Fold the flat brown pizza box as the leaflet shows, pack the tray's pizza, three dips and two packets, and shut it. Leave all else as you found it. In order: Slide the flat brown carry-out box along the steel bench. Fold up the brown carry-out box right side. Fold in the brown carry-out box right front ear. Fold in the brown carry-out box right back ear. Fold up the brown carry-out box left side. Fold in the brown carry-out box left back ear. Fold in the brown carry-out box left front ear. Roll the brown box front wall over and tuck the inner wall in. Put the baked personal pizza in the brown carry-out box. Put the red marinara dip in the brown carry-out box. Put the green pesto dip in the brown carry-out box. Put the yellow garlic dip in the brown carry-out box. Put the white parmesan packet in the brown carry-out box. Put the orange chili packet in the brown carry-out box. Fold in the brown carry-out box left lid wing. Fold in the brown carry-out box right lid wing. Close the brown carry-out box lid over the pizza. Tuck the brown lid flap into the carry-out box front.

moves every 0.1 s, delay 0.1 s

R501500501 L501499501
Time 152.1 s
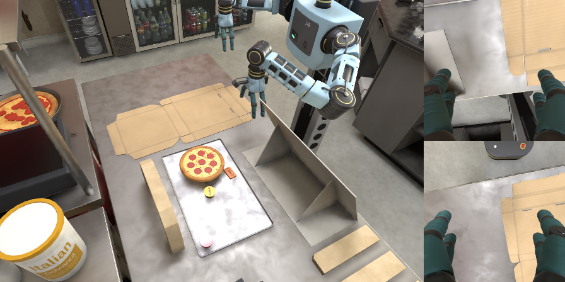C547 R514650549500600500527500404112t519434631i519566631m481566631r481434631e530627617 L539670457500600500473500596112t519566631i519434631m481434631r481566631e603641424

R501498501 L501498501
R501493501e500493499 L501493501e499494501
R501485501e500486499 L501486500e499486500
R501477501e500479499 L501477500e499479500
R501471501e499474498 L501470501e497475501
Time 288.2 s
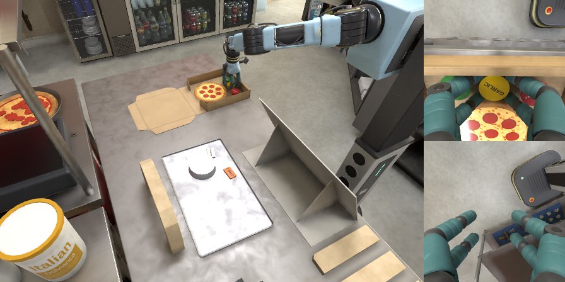C547 R667664563500600500493500400046t519469631i519531631m481531631r481469631e742595553 L524698532500600500544500410030t519523631i519477631m481476631r481524631e537608465

L500498499i500498500r500501500
L500492499
L500482499
L500464498
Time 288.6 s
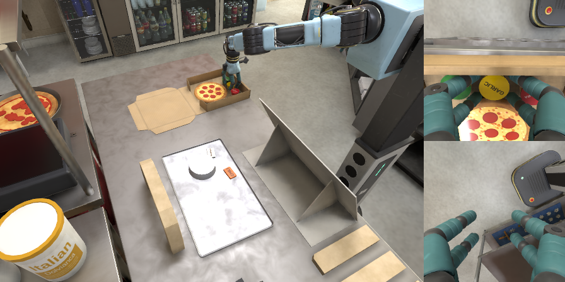C547 R667664563500600500493500400046t519469631i519531631m481531631r481469631e742595553 L524697532500600500544500410036t519526631i519474631m481474631r481526631e537607464

L497450492500503500500e489476484
L486452473500514500500
L473463451499526500500
L462474433499535499500
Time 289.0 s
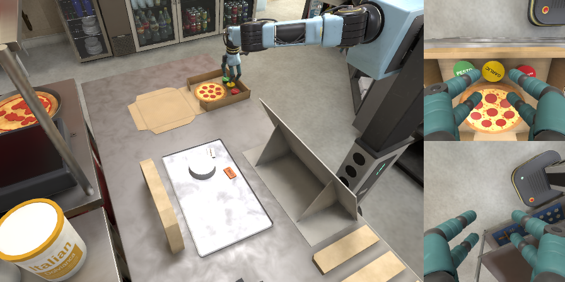C547 R667664563500600500493500400046t519469631i519531631m481531631r481469631e742595553 L521683528499600501537501407036t519526631i519474631m481474631r481526631e532599455

L457480424499540499500
L456483421499541500500
L459485420499542500500
L464489419499542500500
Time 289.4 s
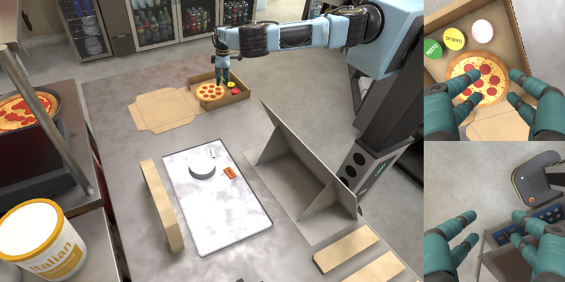C547 R667664563500600500493500400046t519469631i519531631m481531631r481469631e742595553 L507677505500600501494500400036t519526631i519474631m481474631r481526631e531594434

L471493418499542500500
L478498417499542500500
L485502417500541500500
L493507416500541500500
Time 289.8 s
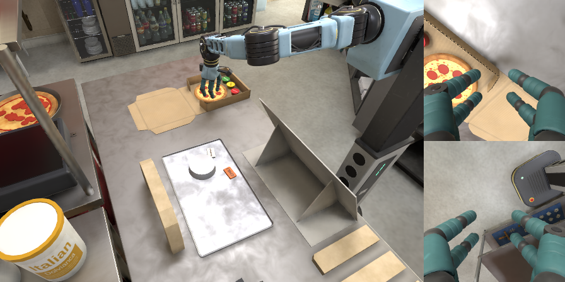C547 R667664563500600500493500400046t519469631i519531631m481531631r481469631e742595553 L496675478500600500449500414036t519526631i519474631m481474631r481526631e536590417

L499511415500541501500
L505515414499541501500e525487460
L508517414499541501500e527488464
L510518414499541500500e526492468
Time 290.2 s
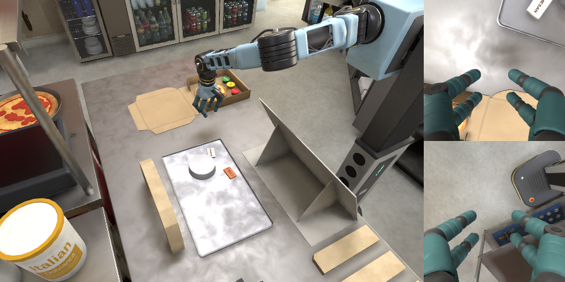C547 R667664563500600500493500400046t519469631i519531631m481531631r481469631e742595553 L494678454500600501419500442036t519526631i519474631m481474631r481526631e542586406

L510518418499539500500
L508512441500528500500
L505506467
hold
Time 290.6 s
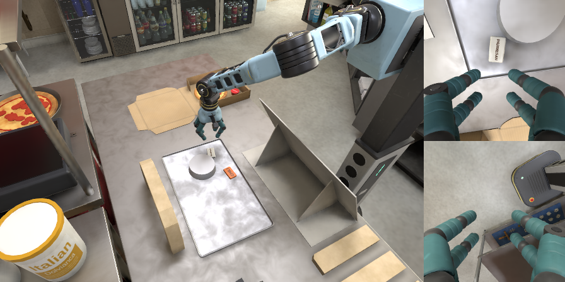C547 R667664563500600500493500400046t519469631i519531631m481531631r481469631e742595553 L497684428500600500402500481036t519526631i519474631m481474631r481526631e549583396

L502500497499502500500
hold
hold
L502513499500501500500t499503500i500497500m500497500r500503500
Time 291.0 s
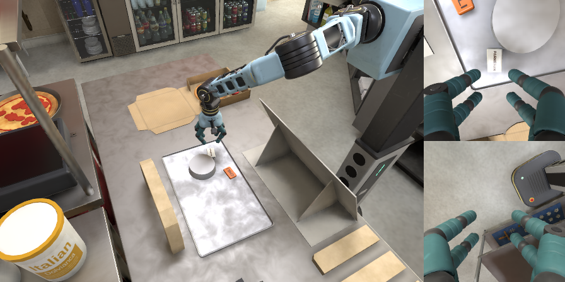C547 R667664563500600500493500400046t519469631i519531631m481531631r481469631e742595553 L497685425500600500401500486036t519526631i519474631m481474631r481526631e550583396

L502527498
L502535499
L501534499500501501500
L501527499
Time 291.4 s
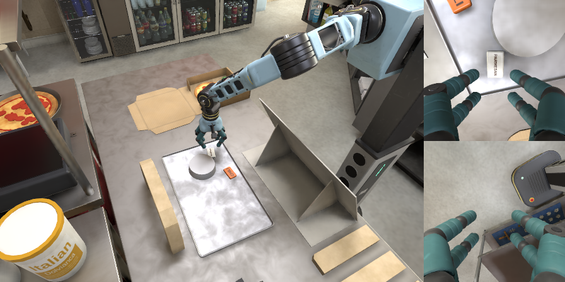C547 R667664563500600500493500400046t519469631i519531631m481531631r481469631e742595553 L497691425500600500401501487041t518528631i519472631m481472631r481528631e547585399

L501520499
hold
hold
L501501499
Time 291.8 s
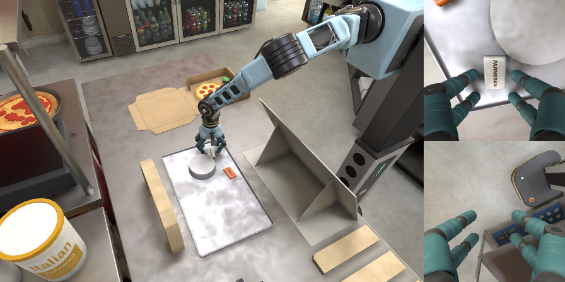C547 R667664563500600500493500400046t519469631i519531631m481531631r481469631e742595553 L497700425500600500401500488041t518529631i519471631m481472631r481529631e544588403

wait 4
Lr500501500
L502499501
hold
hold
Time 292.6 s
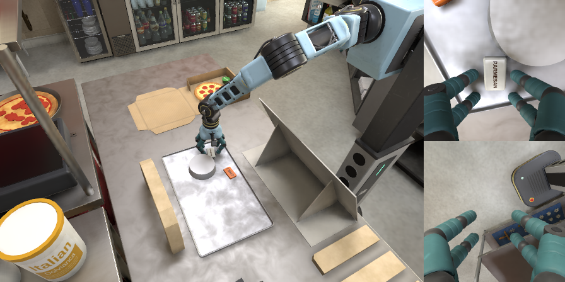C547 R667664563500600500493500400046t519469631i519531631m481531631r481469631e742595553 L497700425500600500401500488042t518529631i519471631m481472631r481529631e544588403

hold
Lt500496500i500504500m500504500r500495500
hold
Li500504500m500504500
Lt500496500i500504500m500504500r500495500
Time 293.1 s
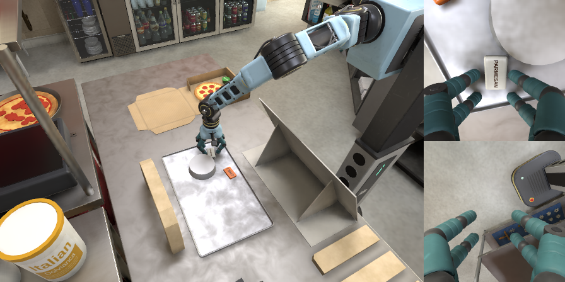C547 R667664563500600500493500400046t519469631i519531631m481531631r481469631e742595553 L497700425500600500401500488035t518525631i519475631m481475631r481525631e544588403

Lt500496500i500504500m500504500r500495500
Li500504500m500504500r500495500
Lt500496500i500504500m500504500r500495500
Lt500501500i500499500m500504500r500495500
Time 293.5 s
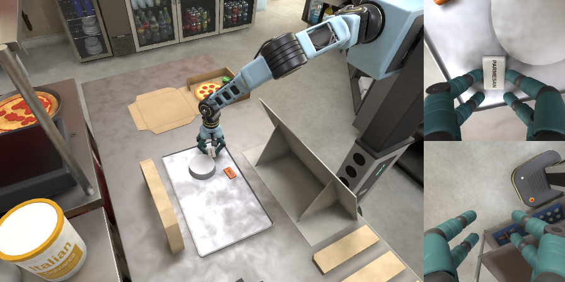C547 R667664563500600500493500400046t519469631i519531631m481531631r481469631e742595553 L497700425500600500401500488028t518522631i519478631m481479631r481520631e544588403

Lm500504500r500495500
L501500499m500504500r500495500
Lm500504500r500495500
Lm500504500r500495500
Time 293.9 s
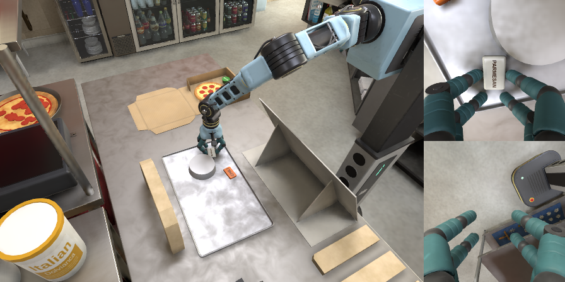C547 R667664563500600500493500400046t519469631i519531631m481531631r481469631e742595553 L497700425500600500401500488030t518523631i519477631m481483631r481515631e544588403

Lt500501500m500499500r500495500
Lr500495500
Lr500496500
Lr500496500
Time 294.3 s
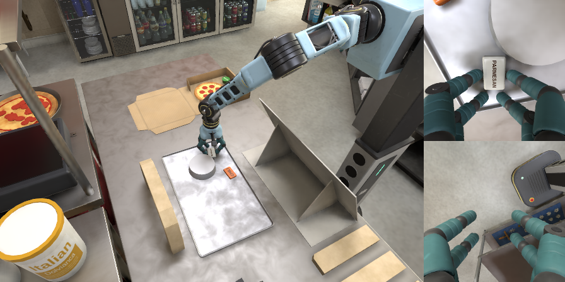C547 R667664563500600500493500400046t519469631i519531631m481531631r481469631e742595553 L497700425499600500401500488031t518524631i519477631m481483631r481510631e544588403

Lr500496500
Lt500501500r500496500
Lt500498499i500504499m500504499r500497498
Lt500493499i500510498m500510497r500492496
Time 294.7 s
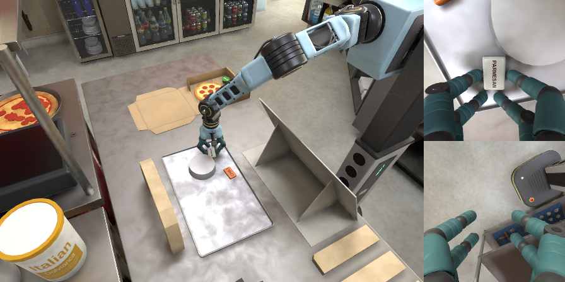C547 R667664563500600500493500400046t519469631i519531631m481531631r481469631e742595553 L497700425500600500401500488032t518524631i519477631m481483631r481506631e544588403

Lt500489497i500516495m500516494r500487493
hold
L501498500t500490497i500515495m500511496r500490495
L501492500
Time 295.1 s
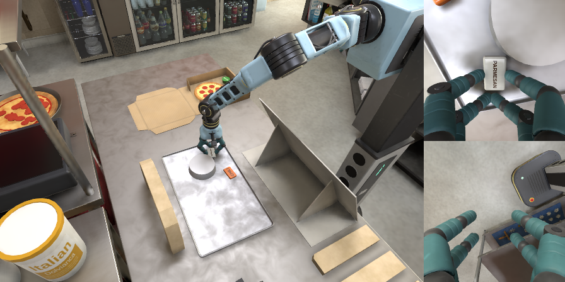C547 R667664563500600500493500400046t519469631i519531631m481531631r481469631e742595553 L497700425500600500401500488025t518521630i519480630m481490629r481501628e544588403

L501484500
L501473499
L501466499
L501472499
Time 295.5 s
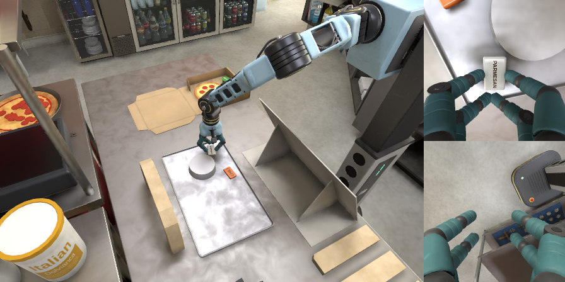C547 R667664563500600500493500400046t519469631i519531631m481531631r481469631e742595553 L497693425499600500401499488025t518521630i519480630m481490629r481501628e547585399

L501483499
L501493500
hold
hold
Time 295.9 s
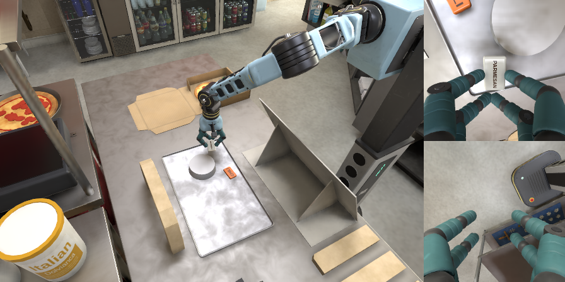C547 R667664563500600500493500400046t519469631i519531631m481531631r481469631e742595553 L497689425499600500401499488025t518521630i519480630m481490629r481501628e548584397

hold
L500485514500493500500
L498473532500485500500
L495469554500475500500
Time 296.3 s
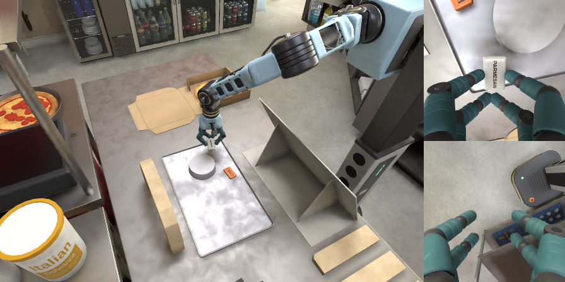C547 R667664563500600500493500400046t519469631i519531631m481531631r481469631e742595553 L497687427500600500401500484025t518521630i519480630m481490629r481501628e549583397

L494473571500468500500e483507519
L493479582500463500500
L493481585500461500500
L495484585500461500500
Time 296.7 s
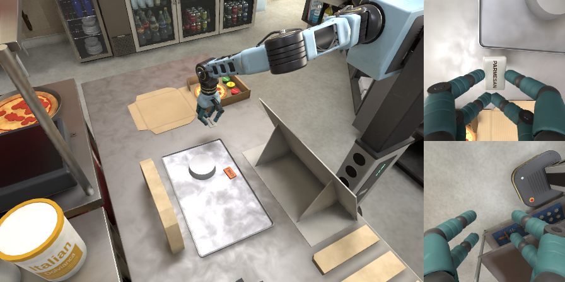C547 R667664563500600500493500400046t519469631i519531631m481531631r481469631e742595553 L495678450500600499413499451025t518521630i519480630m481490629r481501628e544585402

L498487584501461500500
L503491583501461500500
L507495582501461500500
L512499581500461500500
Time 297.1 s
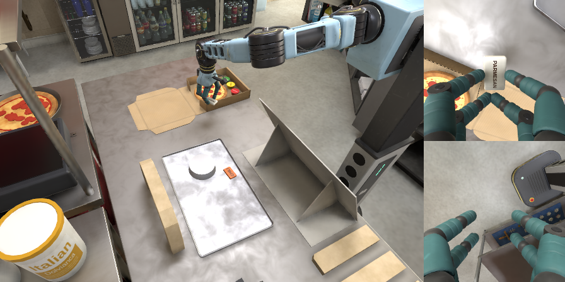C547 R667664563500600500493500400046t519469631i519531631m481531631r481469631e742595553 L495675477500600499443500418025t518521630i519480630m481490629r481501628e536590417

L515503580500462501500e486514561
L520507580500462501500e491512563
L522509578501463501500e495511566
L525511577501463501500
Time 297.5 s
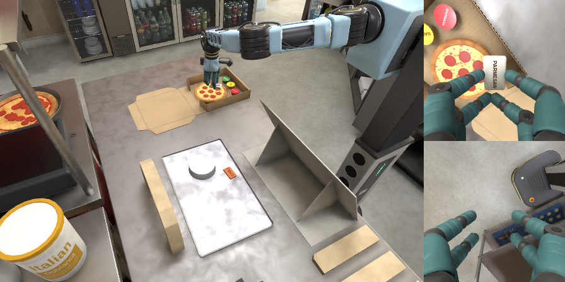C547 R667664563500600500493500400046t519469631i519531631m481531631r481469631e742595553 L500676504501600499483499401025t518521630i519480630m481490629r481501628e531595437

L526512577501463501500
L526514577501463501500
L525516573501465501500
L520526556501473501500
